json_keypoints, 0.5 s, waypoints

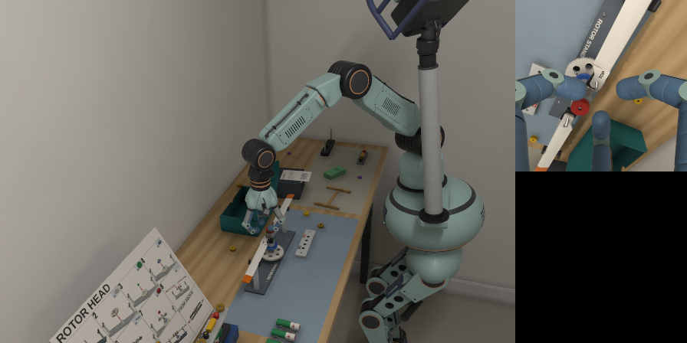R 378 439 169, 0 1 -100, 100 -2 0, 31, tips 0 -23 132, 20 12 133, -20 12 133. Base. Camera -67 1576 1040, 32 -81 -48, -94 -34 -6
{"arm": {"points": [377.8, 438.6, 288.6, 352.5, 440.0, 168.6, 403.0, 438.9, 168.5], "thumb": [0.0, -23.1, 132.5], "index": [20.3, 11.7, 132.8], "middle": [-20.1, 11.7, 132.6]}, "base": [0.0, 0.0, 0.000]}

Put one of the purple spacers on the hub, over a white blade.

{"arm": {"points": [349.3, 252.3, 290.4, 325.2, 259.9, 170.4, 373.0, 244.7, 170.3], "thumb": [0.0, -22.8, 132.5], "index": [19.8, 11.5, 132.9], "middle": [-19.5, 11.5, 132.5]}, "base": [0.0, -0.1, 0.000]}
